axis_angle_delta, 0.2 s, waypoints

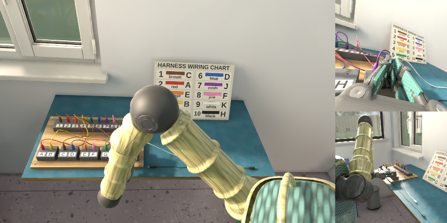R 638 -240 74, 34 -94 0, -94 -34 -1, 11. Base. Camera 203 245 931, 37 -62 -69, -81 -58 10

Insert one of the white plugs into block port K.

position: -0.1 -0.1 0.1; rotation: -0.43 0.88 -0.21 0.3; gripper: 0.0
base: 0.0 0.0 0.0
